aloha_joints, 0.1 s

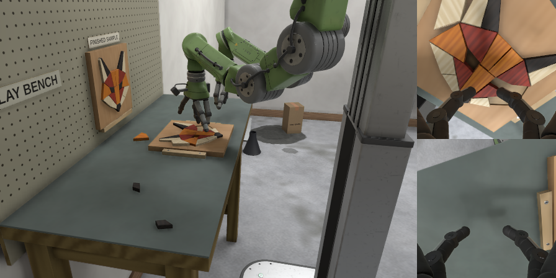R joints 31 -27 47 92 122 146 15, 351 -358 65, 0 0 -100, 24 97 0, 126, tips 18 -103 129, 18 104 128, -18 31 147, -18 -33 147. L joints -43 2 40 64 130 135 -55, 408 -112 63, 0 0 -100, 66 -75 0, 126, tips 18 102 129, 18 -103 128, -18 -23 147, -18 23 147. Torso joints 796. Base. Camera 142 895 449, 20 -90 -39, -98 -22 0
[-0.756, 0.041, 0.702, 1.109, 2.266, 2.354, -0.966, 1.00, 0.018, 0.102, 0.129, 0.018, -0.103, 0.128, -0.018, -0.023, 0.147, -0.018, 0.023, 0.147, 0.536, -0.465, 0.813, 1.608, 2.124, 2.544, 0.254, 1.00, 0.018, -0.103, 0.129, 0.018, 0.104, 0.128, -0.018, 0.031, 0.147, -0.018, -0.033, 0.147, 0.796, 0.000, 0.000, 0.000]

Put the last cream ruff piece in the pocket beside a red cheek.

[-0.674, -0.021, 0.808, 1.053, 2.277, 2.335, -1.524, 1.00, 0.018, 0.101, 0.130, 0.018, -0.103, 0.128, -0.018, -0.023, 0.147, -0.018, 0.022, 0.147, 0.537, -0.465, 0.813, 1.608, 2.124, 2.543, 0.254, 1.00, 0.018, -0.103, 0.129, 0.018, 0.104, 0.127, -0.018, 0.032, 0.147, -0.018, -0.033, 0.147, 0.796, 0.000, 0.000, 0.000]
